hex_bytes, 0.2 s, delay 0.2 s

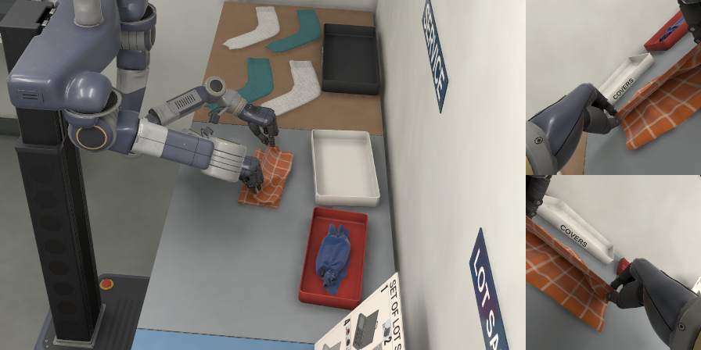R 35 1325 1573, 41 91 -8, 91 -41 -3, 0, tips 14 39 125, 19 50 125, 6 45 63, -10 43 56, -22 42 51. L 78 1323 1781, 42 90 -8, -85 42 31, 0, tips 14 -38 125, 17 -50 125, 6 -45 62, -10 -43 56, -22 -42 51. Base. Camera 2175, 2 63 78, 100 -4 0

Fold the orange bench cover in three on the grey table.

80B78182E80F7F87F9FFF7F97268307D98F38388007F98418027F084B8037F182581288182D7FB80680AFFE7FA8D48217E070E82F80080985980381783180480F82E800800800
